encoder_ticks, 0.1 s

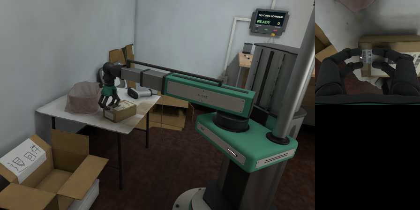R joints 57 109 109 0 -90 99, 434 -583 539, 0 0 -100, -91 -40 0, 20, tips 18 -19 130, 18 17 130, -18 18 130, -18 -18 131. Torso joints 456. Camera 794 636 1143, -45 -80 -41, -89 46 8
2693,109,109,2051,1022,3179,20,18,-19,130,18,17,130,-18,18,130,-18,-18,131,456

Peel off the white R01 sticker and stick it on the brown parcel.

2693,109,109,2050,1024,3180,6,18,-17,129,18,11,128,-18,12,128,-18,-12,128,456
